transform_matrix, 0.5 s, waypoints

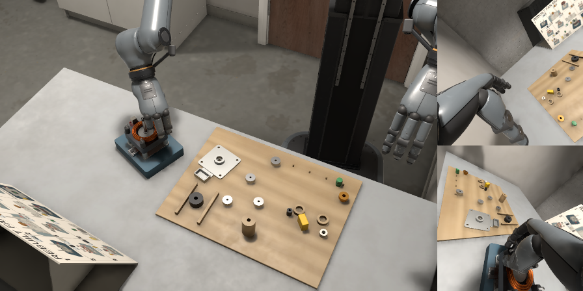R 414 -483 96, 1 3 -100, 87 50 2, 15, tips 16 31 123, 25 63 124, 6 63 124, -13 42 58. L 522 61 316, 0 0 -100, -93 36 0, 96, tips 17 13 122, 29 -106 123, 6 -107 125, -18 -107 121. Base. Camera 1204 -129 1038, -62 -16 -77, -22 98 -3
right matrix: -0.498 0.867 0.006 0.414 0.867 0.498 0.033 -0.483 0.026 0.021 -0.999 0.096; gripper: 0.015; thumb: 0.016 0.031 0.123; index: 0.025 0.063 0.124; middle: 0.006 0.063 0.124; ring: -0.013 0.042 0.058
left matrix: -0.365 -0.931 0.001 0.522 -0.931 0.365 -0.001 0.061 0.000 -0.002 -1.000 0.316; gripper: 0.096; thumb: 0.017 0.013 0.122; index: 0.029 -0.106 0.123; middle: 0.006 -0.107 0.125; ring: -0.018 -0.107 0.121
base: 0.000 0.000 0.000

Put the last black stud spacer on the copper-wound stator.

right matrix: -0.498 0.867 0.006 0.414 0.867 0.498 0.033 -0.483 0.026 0.022 -0.999 0.111; gripper: 0.019; thumb: 0.017 0.029 0.123; index: 0.025 0.065 0.124; middle: 0.006 0.065 0.124; ring: -0.013 0.040 0.066
left matrix: -0.364 -0.931 0.002 0.522 -0.931 0.364 -0.002 0.061 0.001 -0.002 -1.000 0.316
